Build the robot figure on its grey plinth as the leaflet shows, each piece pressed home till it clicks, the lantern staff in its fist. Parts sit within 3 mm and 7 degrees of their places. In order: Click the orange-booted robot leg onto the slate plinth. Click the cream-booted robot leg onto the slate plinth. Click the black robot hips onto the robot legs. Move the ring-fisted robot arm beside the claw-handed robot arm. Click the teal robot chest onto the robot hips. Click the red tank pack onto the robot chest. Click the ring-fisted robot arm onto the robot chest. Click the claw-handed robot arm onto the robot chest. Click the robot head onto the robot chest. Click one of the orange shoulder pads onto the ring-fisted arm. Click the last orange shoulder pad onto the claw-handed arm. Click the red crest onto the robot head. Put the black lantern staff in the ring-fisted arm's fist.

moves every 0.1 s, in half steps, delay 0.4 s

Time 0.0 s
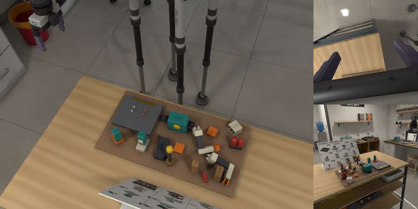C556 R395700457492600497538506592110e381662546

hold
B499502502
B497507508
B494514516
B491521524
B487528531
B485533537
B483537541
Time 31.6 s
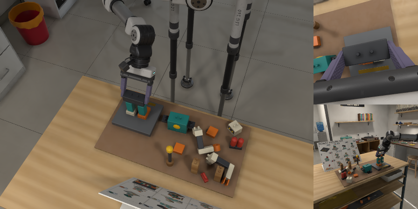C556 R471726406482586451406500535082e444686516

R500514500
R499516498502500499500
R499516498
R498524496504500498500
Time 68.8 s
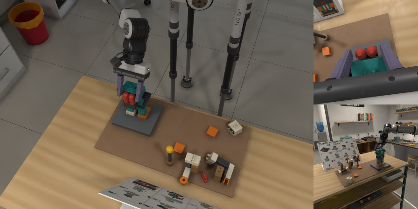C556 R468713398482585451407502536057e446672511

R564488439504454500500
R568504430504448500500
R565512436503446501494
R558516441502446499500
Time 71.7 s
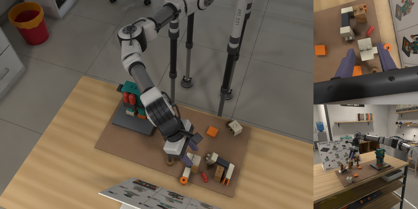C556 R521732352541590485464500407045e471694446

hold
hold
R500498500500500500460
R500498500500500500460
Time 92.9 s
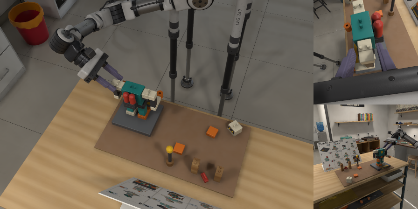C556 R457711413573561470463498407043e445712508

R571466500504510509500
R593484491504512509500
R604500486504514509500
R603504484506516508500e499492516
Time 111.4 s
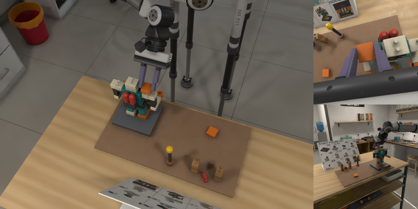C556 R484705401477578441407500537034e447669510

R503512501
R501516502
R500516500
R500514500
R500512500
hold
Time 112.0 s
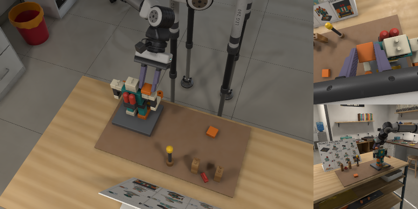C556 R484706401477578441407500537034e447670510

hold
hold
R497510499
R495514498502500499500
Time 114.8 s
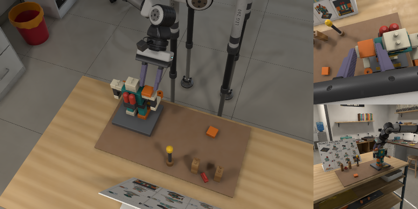C556 R486705404477578441407501536040e447669512

R588554485502506499500e521516381
R586558481504506498500e527532374
R583562478504506498500
R580562477504508498500
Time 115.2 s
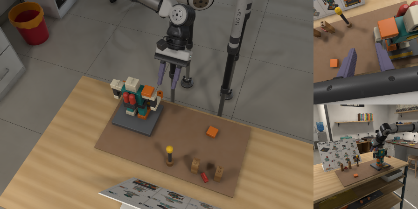C556 R505710405476579443408501540040e451662495

R577564476504506498500
R574568474504506498505
R569572472502506499500
R561574471502506499500
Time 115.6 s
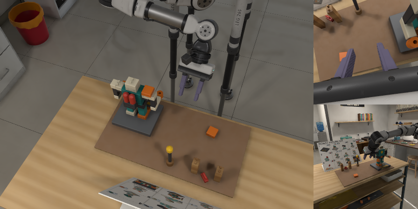C556 R522723401474580446410500544046e458667469

R544566472
R527556474502502499500
R510542480
R499528485
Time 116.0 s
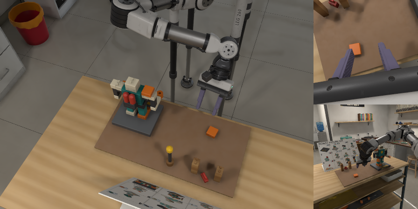C556 R538737395472581449413500549051e470673450

R497514493
R498506496499500498500
hold
hold
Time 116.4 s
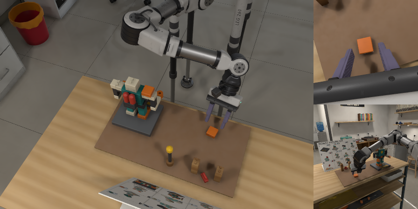C556 R542748390471582451413500550051e475679444

hold
R496512491
R490524485
R490524485
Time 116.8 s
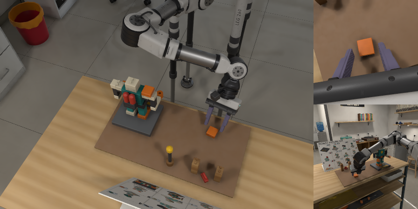C556 R542749390472582450413501550051e474680444

R494516492
R498508496
hold
hold
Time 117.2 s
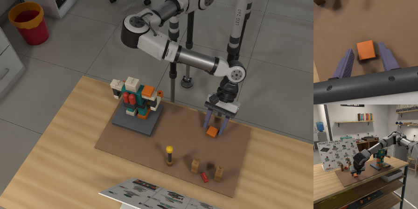C556 R541753387472582451413501550051e474682444

R500500500500500500460
R500498500500500500460
R500500500500500500460
R500500500500500500460
R500500500500500500490
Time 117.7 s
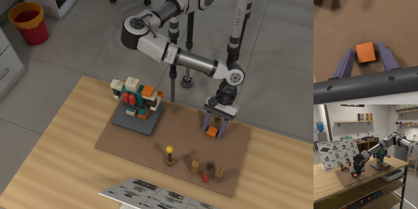C556 R540754387472582450413501550051e474682444

R500500500500500500490
R500500500500500500490
hold
hold
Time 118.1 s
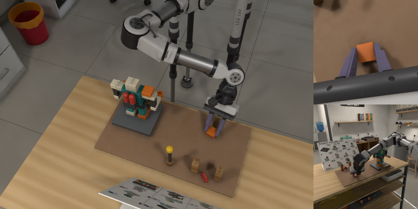C556 R540754387472582450413501550034e474682444

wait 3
R500486500
R497470499
R490450502500498500500
R478436506
R463416511500498500500
R450406515
R440404518500498500500
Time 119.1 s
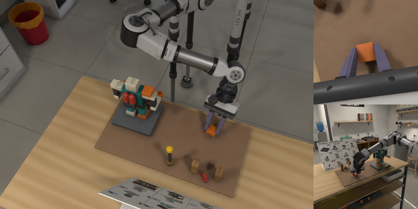C556 R540748387472582450413501550034e473679446

R436406519500496500500
R433408518500496500500
R432410519500496500500
R428412521500496500500
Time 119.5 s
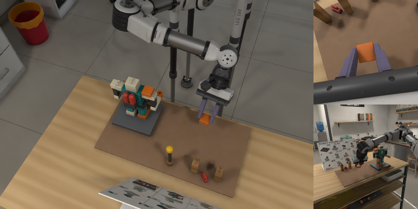C556 R532732389473582450413501549034e467672454

R424414523500496500500
R423418524501496502500
R421420524501496502500
R418424523
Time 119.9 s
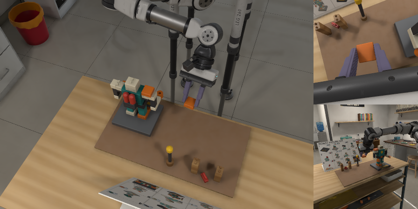C556 R516710394475582449411501545034e456663476

R415426525500496500500
R411432527500496500500
R407440529500496500500
R401452529
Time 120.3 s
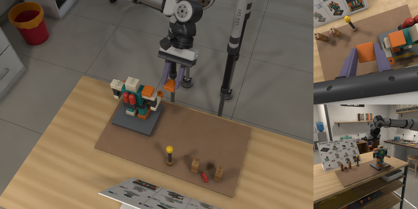C556 R501695399476582448409501543034e452662490

R397468531500496500500
R399502530
R409538528500496500500e486562553
R432576519
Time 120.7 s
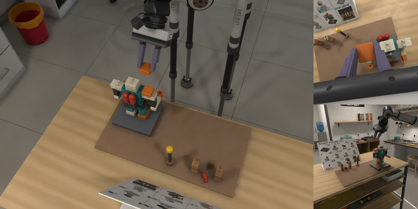C556 R480680405478582447408501540034e448664508

R455596513499498503500
R478592506499498503500
R493574503
R499552503
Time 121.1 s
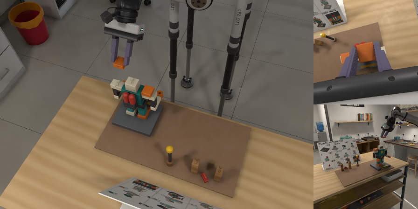C556 R463684410480582447407501537034e446672517

R500532500
R500516500
hold
hold
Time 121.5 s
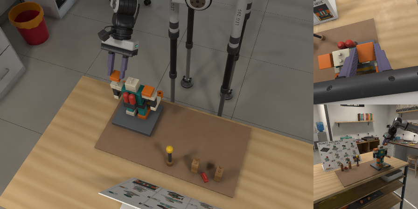C556 R458703412479582446407500536034e445686524

R500500500
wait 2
R500504500
R502510499
R502514499
R502514499
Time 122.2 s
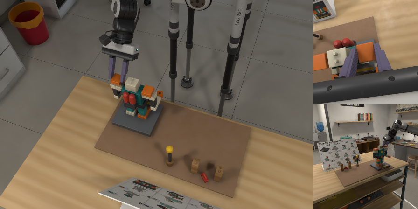C556 R458705412479582446407500536034e445687525

R500512500
R502512499
hold
hold
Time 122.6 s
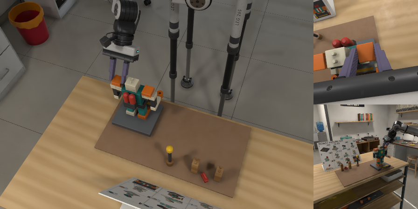C556 R458707411479582446407500536034e445689525

hold
R501510497
R501514497501500497500
R503518496
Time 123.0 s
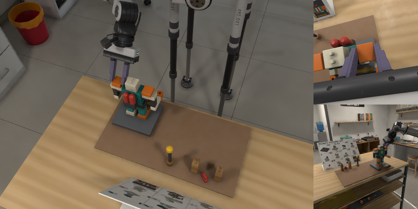C556 R458708411479582446407500536034e445689525

R504520494503498496500
hold
R505520496
hold
hold
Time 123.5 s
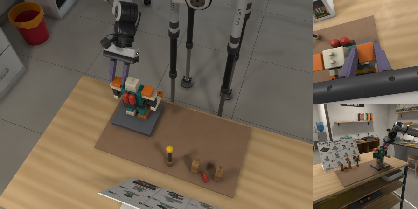C556 R458709411479581446407501537034e445690525

R503514496502500499510
R503510496502500499506
R502506499
R500502500502498499500
R500500500501498502500
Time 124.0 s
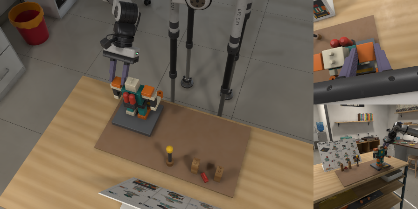C556 R458709411479581446407501537034e445690525

hold
hold
hold
hold
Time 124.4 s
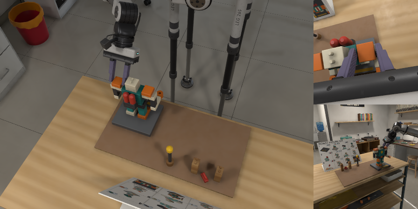C556 R458709411480582446407501536040e445689525

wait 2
R503490507
R507476514
R507454519502504499500
R509438518504506498500
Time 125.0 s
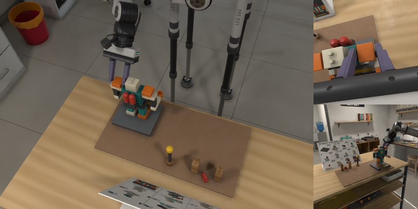C556 R458708411479582446407500536040e445689525

R516418515504510498500
R522404509505512497500
R531398501507514497500
R541404489509516496500
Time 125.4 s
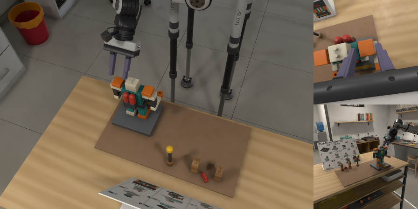C556 R459702415478582447407500538040e445686526

R552414475509518496500
R562426462506518495500
R571444449506518495500
R575462440508520494500
